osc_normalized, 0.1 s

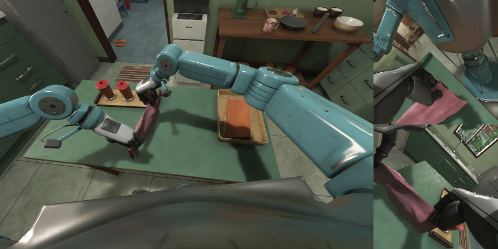R 500 111 933, 0 0 -100, 25 97 0, 0, tips 17 44 121, 21 58 125, 4 55 124. L 312 170 935, 0 0 -100, 25 97 0, 0, tips 17 -43 122, 21 -57 125, 4 -56 124. Base. Camera 135 -6 1348, 51 -5 -86, -10 -100 0

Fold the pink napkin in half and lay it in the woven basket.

[0.000, 0.000, 0.000, 0.000, 0.000, 0.000, 1.00, 0.000, 0.000, 0.000, 0.000, 0.000, 0.000, 0.000, 0.000, 0.000, 0.000, 0.000, 0.000, 0.000, 0.000, 0.000, 1.00, 0.000, 0.000, 0.000, 0.000, 0.000, 0.000, 0.000, 0.000, 0.000, -0.036, -0.176, 0.000]
